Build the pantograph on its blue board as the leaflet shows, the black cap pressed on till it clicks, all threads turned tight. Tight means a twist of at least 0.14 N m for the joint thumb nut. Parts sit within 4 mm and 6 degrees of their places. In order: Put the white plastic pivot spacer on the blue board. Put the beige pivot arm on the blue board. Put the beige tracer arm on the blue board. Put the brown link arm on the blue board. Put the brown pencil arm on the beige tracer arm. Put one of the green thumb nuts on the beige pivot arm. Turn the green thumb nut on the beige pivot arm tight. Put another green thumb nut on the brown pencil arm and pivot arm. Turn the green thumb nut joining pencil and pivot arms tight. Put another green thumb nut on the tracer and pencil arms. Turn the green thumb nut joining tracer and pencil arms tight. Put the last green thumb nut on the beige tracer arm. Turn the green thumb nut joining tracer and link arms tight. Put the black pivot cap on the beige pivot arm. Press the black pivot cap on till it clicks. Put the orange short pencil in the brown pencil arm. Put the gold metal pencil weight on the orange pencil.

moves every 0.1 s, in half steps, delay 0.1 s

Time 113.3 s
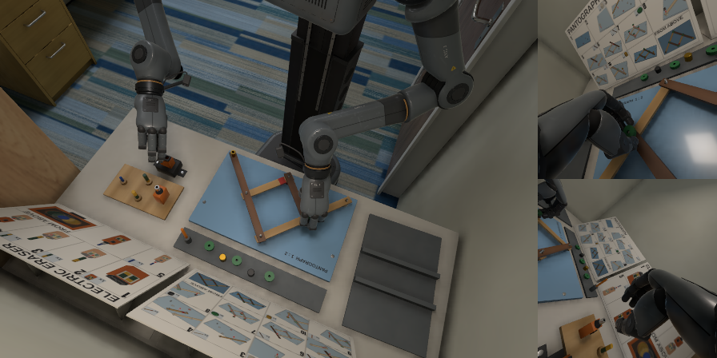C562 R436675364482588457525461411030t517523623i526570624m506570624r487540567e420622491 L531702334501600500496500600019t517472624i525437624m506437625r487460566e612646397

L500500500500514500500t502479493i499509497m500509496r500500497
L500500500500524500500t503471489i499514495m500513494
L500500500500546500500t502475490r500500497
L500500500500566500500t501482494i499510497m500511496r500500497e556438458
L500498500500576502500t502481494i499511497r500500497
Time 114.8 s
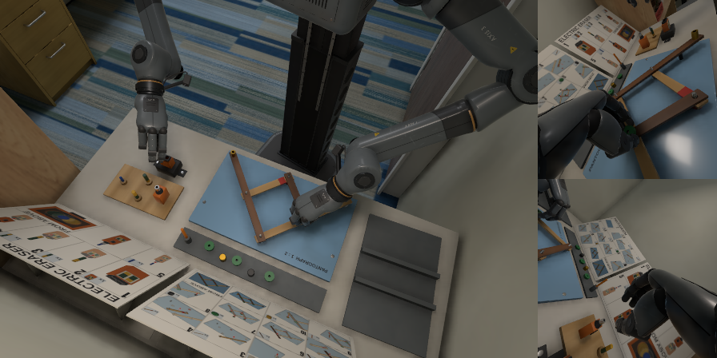C562 R436675364482588457525461411030t517523623i526570624m506570624r487540567e420622491 L530702334501600499592500538014t520470623i525438624m506439624r487458556e627610368

hold
hold
hold
hold
L500500500500518500500t498477492
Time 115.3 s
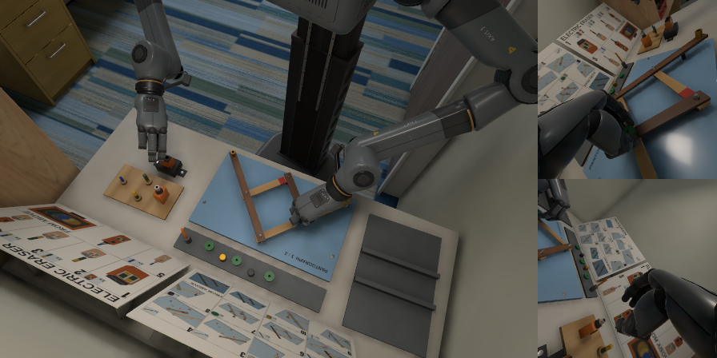C562 R436675364482588457525461411030t517523623i526570624m506570624r487540567e420622491 L530702334501600499591500542015t519470623i525439624m506439624r486457556e627612369

L500500500500530500500
L502500498500522500500
hold
L500498498
hold
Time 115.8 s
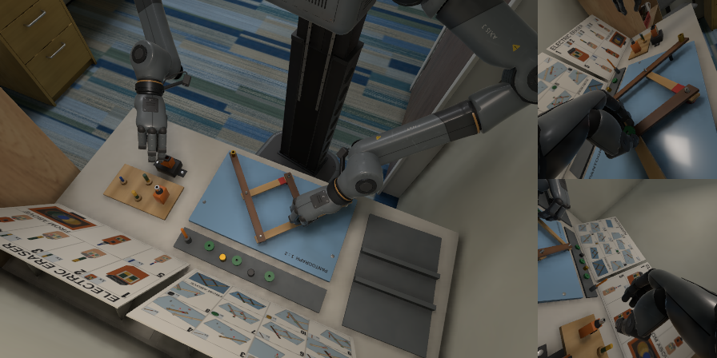C562 R436675364482588457525461411030t517523623i526570624m506570624r487540567e420622491 L530702334500600499596500529014t519470623i525439624m506439624r486457556e625606364

L500500498500502500500t497477491m500511495
L498500498500500500500t497484495i500508498m500508497
L498500498500488500500t499495499i500502499m500502499
L498500500500480500500t500501500i500499500m500499500
L500500500500482500500t500501500i500498500m500498500
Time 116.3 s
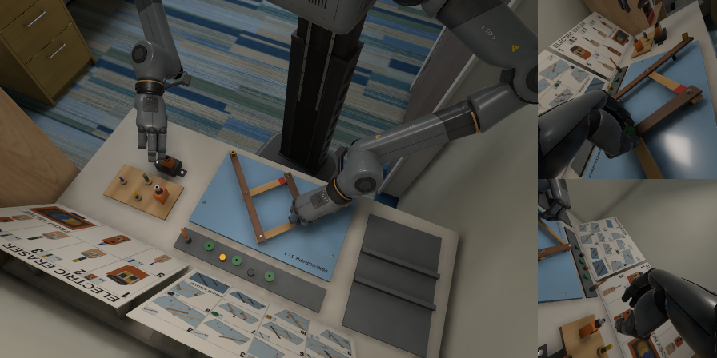C562 R436675364482588457525461411030t517523623i526570624m506570624r487540567e420622491 L530702334500600500594500534016t519471623i525439624m506438624r486457556e626607365

L500500500500488500500t500501500i500498500m500498500
L500498500500494500500t500501500i500498500m500498500
L500492500t500504500i500495500m500495500r500501502
L500482500t498504499i500495500m500495500r500501505
L495474497500498500500t498503500r500501505
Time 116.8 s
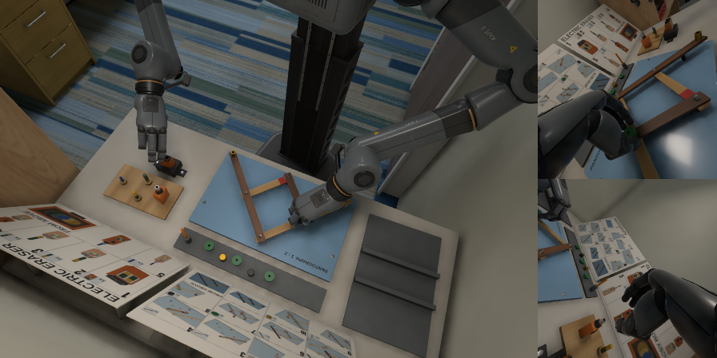C562 R436675364482588457525461411030t517523623i526570624m506570624r487540567e420622491 L530701334500600500591500541025t519475624i525434624m506433624r487458557e627610369

L475476484500488500500t498501500i500498500r500501505
L450482470500478500500r500501505
L425490456500468500500r500501505
L412496446500460500500
L405498441500458500500
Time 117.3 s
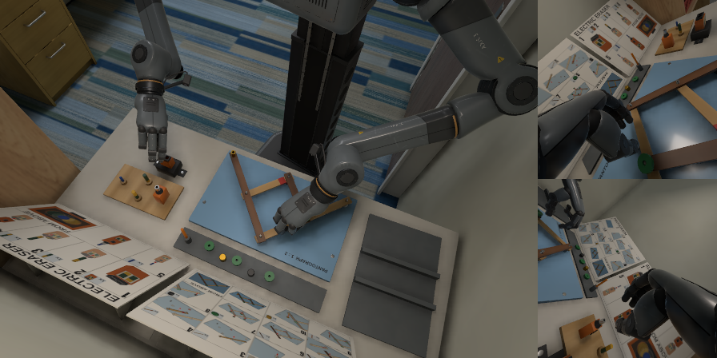C562 R436675364482588457525461411030t517523623i526570624m506570624r487540567e420622491 L518696326500600500581500558029t517477623i526431624m506431624r487460566e622618367

L403500442498458500500e397576481
L403502444498458500500
L410504447498460500500
L421508453498464498500
L437516464498472498500
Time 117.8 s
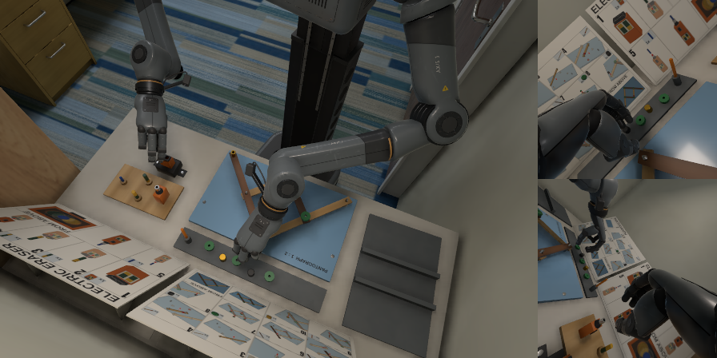C562 R436675364482588457525461411030t517523623i526570624m506570624r487540567e420622491 L493697311500600501554499584029t517477623i526431624m506431624r487460567e594637363

L464528480498484500500
L488532492
L500520500
hold
L502502500
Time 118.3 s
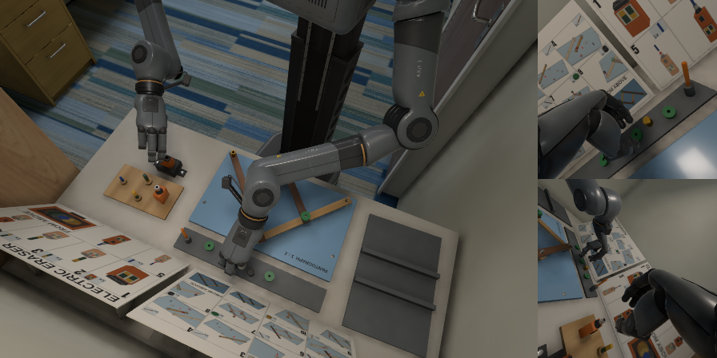C562 R436675364482588457525461411030t517523623i526570624m506570624r487540567e420622491 L487702307500600500545499590029t517477623i526431624m506431624r487460567e581642363

hold
L500504498
L497518494
L497532492
L499538494500498500500e486504500
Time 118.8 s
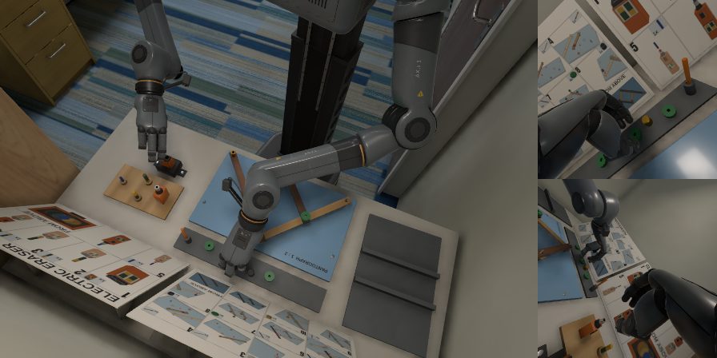C562 R436675364482588457525461411030t517523623i526570624m506570624r487540567e420622491 L486705307500600500545499589029t517477623i526431624m506431624r487460567e580642363

L499534496
L500520498
L500506500
Lt500499500
hold
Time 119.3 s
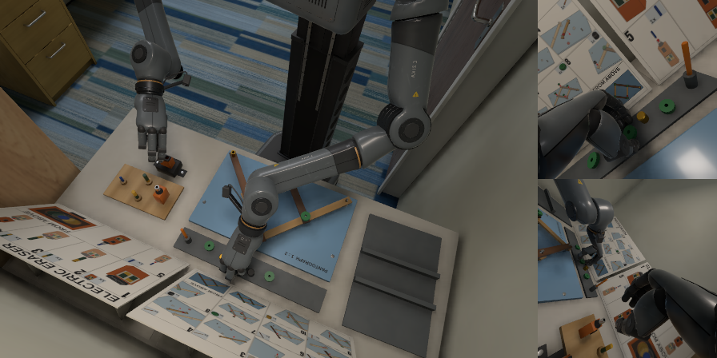C562 R436675364482588457525461411030t517523623i526570624m506570624r487540567e420622491 L486711306500600500544500590029t517477623i526431624m506431624r487460567e578643364

Lt500497500i500501500m500503500
Lt500496500i500503500m500505500
hold
Lt500495500i500503500m500505500
Li500503500m500505500
Lt500495500i500503500m500505500
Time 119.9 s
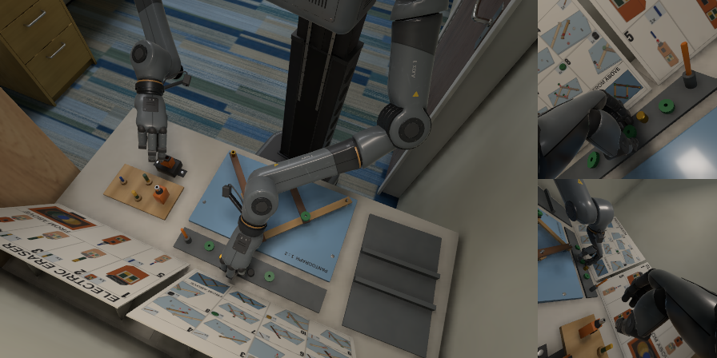C562 R436675364482588457525461411030t517523623i526570624m506570624r487540567e420622491 L486711306500600500544499590021t516474624i525435624m506437625r487460567e578643364

Lt500499500i500503501m500499500
Li500503501m500499500
Li500504500
Li499506500
Lt501493499i500503499m500503499
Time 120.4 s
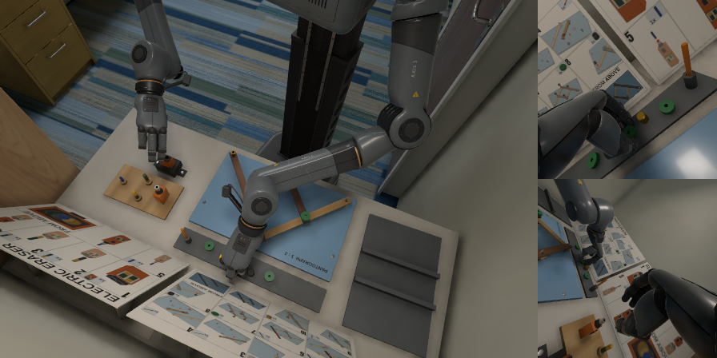C562 R436675364482588457525461411030t517523623i526570624m506570624r487540567e420622491 L486711306500600500544500590020t516474624i525438625m506437625r487460567e578643364

Lt502486497i500505498m500506498r500500498
Lt502480494i499508496m500508496r500500497
Lr500500497
L500498500i499509497m500508497r500500497
L500478498r500500497
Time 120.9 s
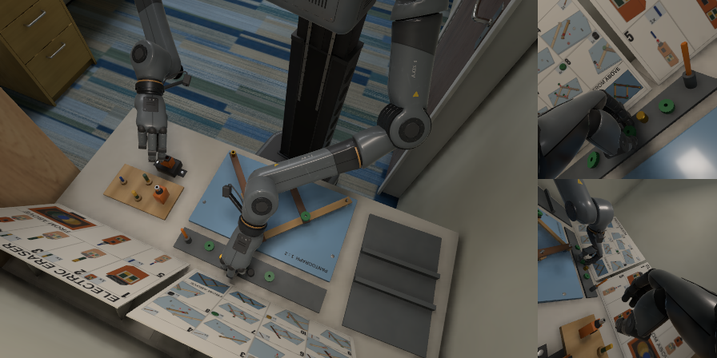C562 R436675364482588457525461411030t517523623i526570624m506570624r487540567e420622491 L486711306500600500544500590015t516471623i525439624m506438624r487460563e578643364

L502454500500496500500t502483495r500500497
L510434509500484500500
L517432517500468500500i499510497m500509496r500500497
L524454522500452500500
L527482526500442498500e486520525
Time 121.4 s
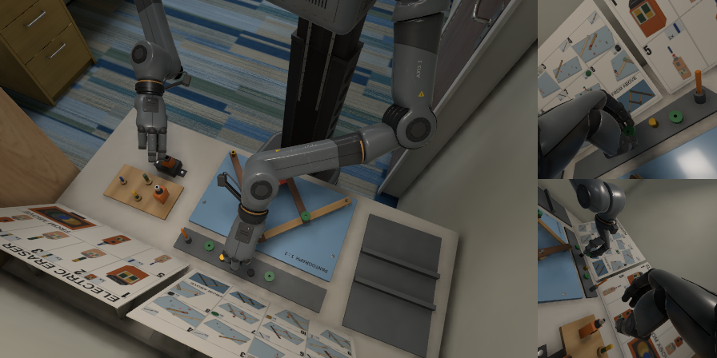C562 R436675364482588457525461411030t517523623i526570624m506570624r487540567e420622491 L489697308500600500528500596015t516471623i525439625m506438624r487460559e581643364

L529496527500438498500r500499499e478522526
L529498529500438498500e473522529
L529500529500438498500e469522532
L529500527500438498500r500499499e467520530
L527502526500444498500
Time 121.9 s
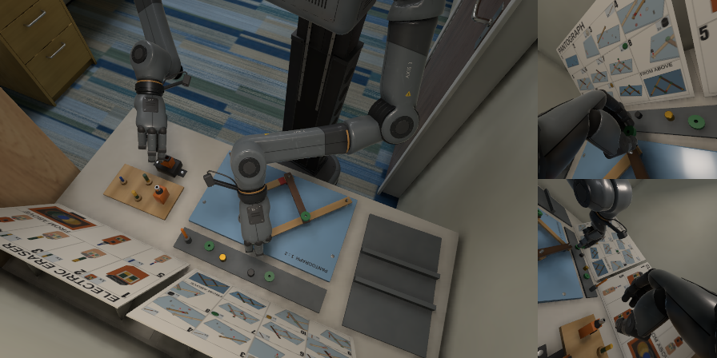C562 R436675364482588457525461411030t517523623i526570624m506570624r487540567e420622491 L497696316500600500472500596015t516471623i525439625m506438624r487459557e576648372

L522504523500454498500
L517508515500466498500
L512512510500478500500
L505510505500490500500
hold
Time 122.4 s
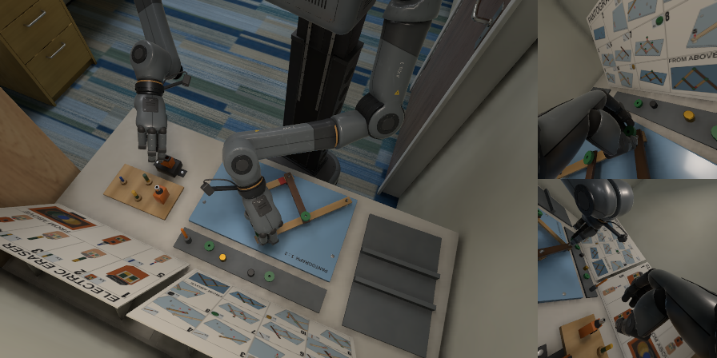C562 R436676364482588457525461411030t517523623i526570624m506570624r487540567e420622491 L502698320500600500442500582015t516471623i525439625m506438624r487458557e570652378

L500500500
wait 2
L500502500
L500506498
L500508498
L500510500
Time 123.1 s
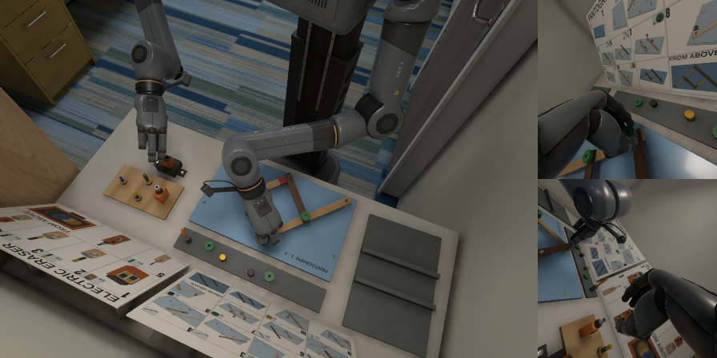C562 R436675364482588457525461411030t517523623i526570624m506570624r487540567e420622491 L502699320500600500442500582015t516471623i525439625m506438624r487458557e569652378

L500512502
L500512502
L500510500
L502510500
hold
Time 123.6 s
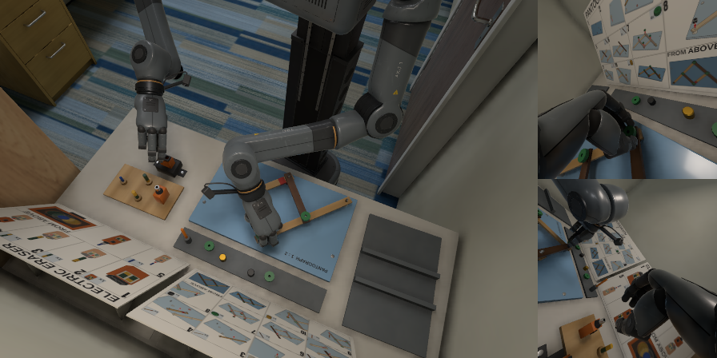C562 R436675364482588457525461411030t517523623i526570624m506570624r487540567e420622491 L502702320500600500442500582015t516471623i525439625m506438624r487458557e569652378

L500500500
hold
hold
hold
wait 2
L500500500502510500500
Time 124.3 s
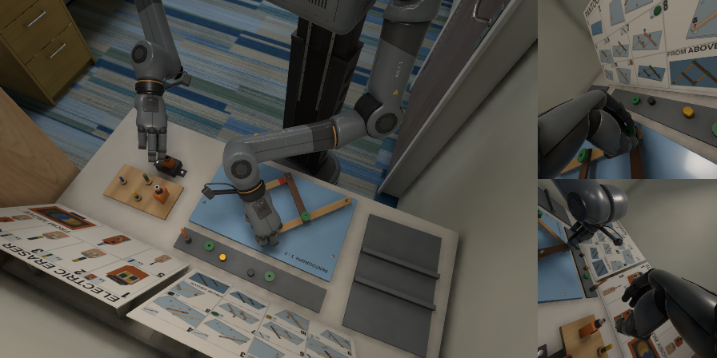C562 R436675364482588457525461411030t517523623i526570624m506570624r487540567e420622491 L501702320500600500442500582015t516471623i525439625m506438624r487458557e569652379

L500498500502524500500
L500498500500538500500
L500498500500550500500
L500498502500562502500
L500498502500572502500e577476477
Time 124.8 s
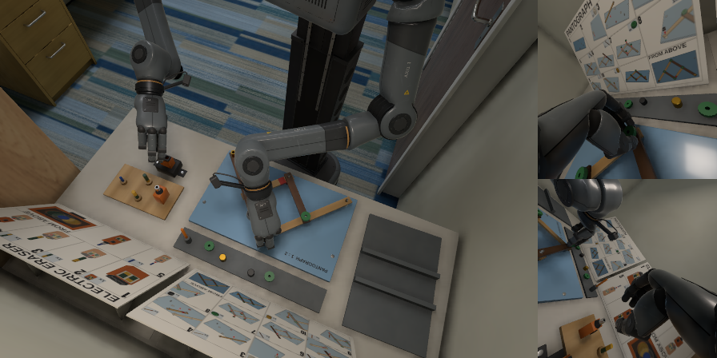C562 R436675364482588457525461411030t517523623i526570624m506570624r487540567e420622491 L501701320501600501471500596015t517471623i525439625m506438624r487458557e577651377

L500500502500578500500
L500500500500578500500
L500500500500578502500
L500498502502578502500e559448464
L500498502502578502500
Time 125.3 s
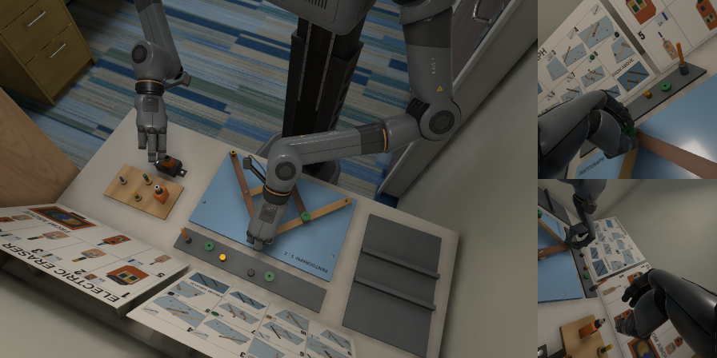C562 R436675364482588457525461411030t517523623i526570624m506570624r487540567e419622491 L501701320501600500542500591015t517471623i525439625m506438624r487458557e596643370

L500500500500578502500
L500500500500578502500
L500498500502574502500
L500498500502554500500
L502498500502536500500
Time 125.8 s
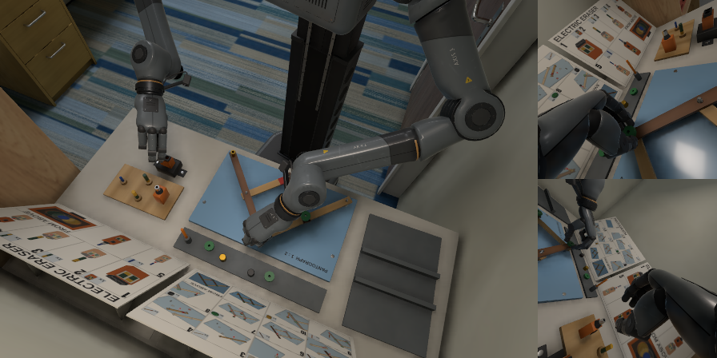C562 R436675364482588457525461411030t517523623i526570624m506570624r487540567e420622491 L501701320501600499590500543015t517471623i525439625m506438624r487458557e604626357

L502498500502528502500e491460469
L500500500500494500500
hold
hold
L500500500
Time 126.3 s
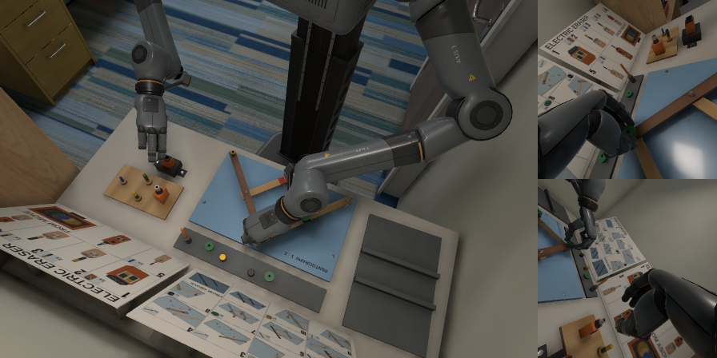C562 R436675364482588457525461411030t517523623i526570624m506570624r487540567e420622491 L501701321501600499593500536015t516471623i525439625m506438624r487458557e604622354

hold
L500500500500502500500t502484495i499509497m500507497r500499500
L500500500500512500500t502486496i499508497m500506498
L502502500502524500500t502487497i499507498
L502502500502538500500t502488497
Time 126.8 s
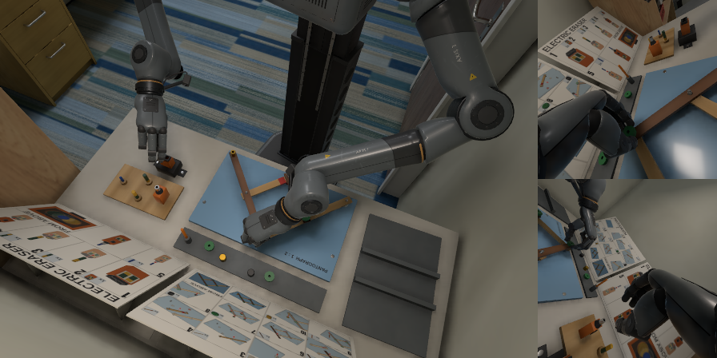C562 R436675364482588457525461411030t517523623i526570624m506570624r487540567e420622491 L501701321501600499595500530016t516471623i525439625m506438624r486457557e603620353

L502502500500548500500
L502502500500556500500m500505498e467450461
L504502497502560500500t501489498i500506498
L502502500502566500500
L500502502502572500500t500490498m500504499
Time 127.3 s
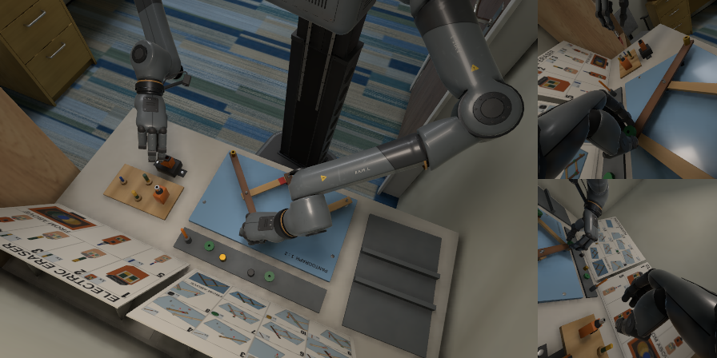C562 R436675364482588457525461411030t517523623i526570624m506570624r487540567e420622491 L501701320500600499598500482016t517471624i525439625m506438624r486457557e596608344

L500502502502576500500
L500502500502578500500t500491498i500505499m500503499
L500502500502576498500t500492498
L500502500502576498500t500493498i500504499m500503499
L500502500502576498500t500494498r500501501
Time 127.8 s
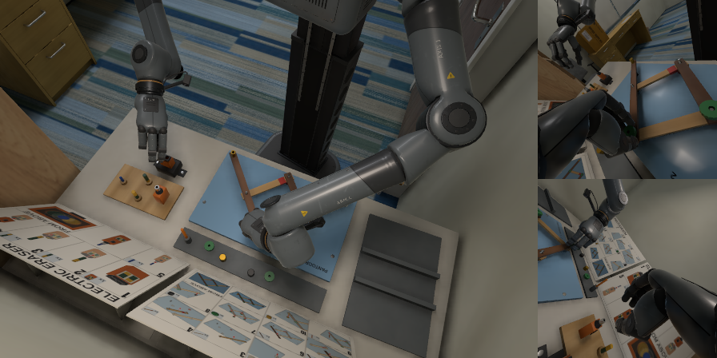C562 R436675364482588457525461411030t517523623i526570624m506570624r487540567e420622491 L501701321499600500563500423017t516472624i525439625m506438625r486457557e582613341

L500502500500576498500t500494499r500501502
L500502500500576498500t500493498e421500499
L500502500500576498500t501489497i500506498m500504498
L500502498500576498500r500499499
L500502500500574498500t501488497m500505498
